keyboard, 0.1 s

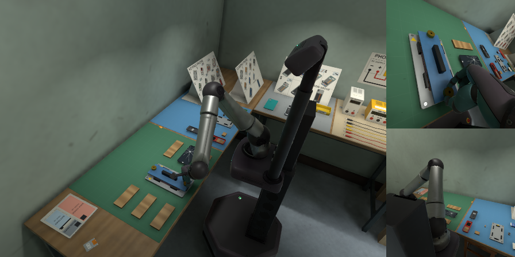R 13 966 793, -1 100 -1, -30 0 96, 9, tips 11 30 124, 17 62 126, 7 45 62, -10 43 56, -22 42 50. Base. Camera 1012, 3 62 79, 100 -5 0

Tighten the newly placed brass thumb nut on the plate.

> x9 thumb 1 0 0
